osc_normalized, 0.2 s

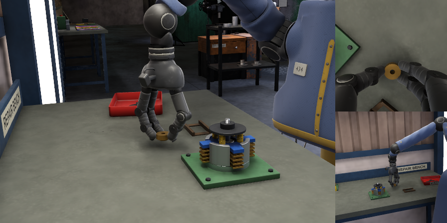R 754 88 42, 1 0 -100, 45 -89 0, 25, tips 0 -24 176, 15 24 178, -15 24 178. Base. Camera 1172 902 347, -45 -85 -27, -88 48 -4

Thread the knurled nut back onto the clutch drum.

[-0.008, 0.032, 0.233, -0.011, 0.003, 0.043, 0.86, 0.000, 0.000, 0.000, 0.000, 0.000, 0.000, 0.000, 0.000, 0.000, 0.000, 0.000, 0.000]
